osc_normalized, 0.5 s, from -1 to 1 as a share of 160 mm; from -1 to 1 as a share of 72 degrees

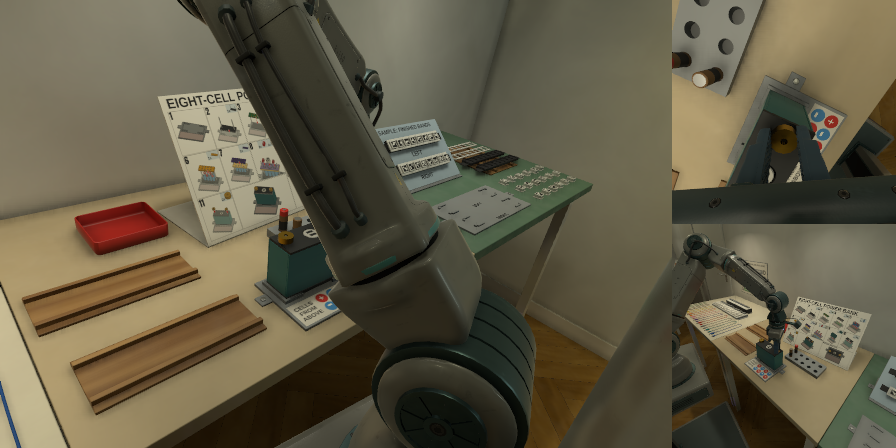R 465 -182 924, 0 0 -100, -78 -63 0, 23. Camera -67 250 1282, 68 -55 -48, -58 -81 12

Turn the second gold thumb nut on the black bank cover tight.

[-0.001, -0.001, 0.004, 0.005, 0.002, 0.616, 0.36]
